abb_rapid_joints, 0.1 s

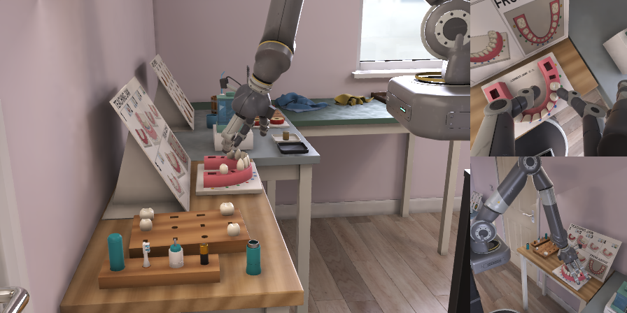R joints 15 33 -14 131 -19 -14 115, 520 -251 97, 41 -24 -88, -41 -91 6, 30, tips 0 -28 176, 30 124 157, 0 26 178, -30 124 157. Torso joints 863. Base. Camera 410 1018 435, 8 -96 -28, -100 -8 -2
MoveAbsJ [15.3,33.0,-13.5,130.7,-18.7,-13.9,114.9], vmax, fine, tool0;
g_MoveTo 30.3;
Set_thumb [0.0,-27.8,176.0];
Set_index [30.3,124.0,157.4];
Set_middle [0.0,25.8,178.4];
Set_ring [-30.3,124.0,157.1];
Set_torso [862.9];
Set_base [0.0,0.0,0.0];

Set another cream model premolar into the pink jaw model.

MoveAbsJ [2.7,31.5,-20.2,133.8,-8.2,-12.8,115.2], vmax, fine, tool0;
g_MoveTo 30.4;
Set_thumb [0.0,-28.0,175.9];
Set_index [30.3,124.3,157.1];
Set_ring [-30.3,125.0,157.1];
Set_base [0.2,0.0,0.0];
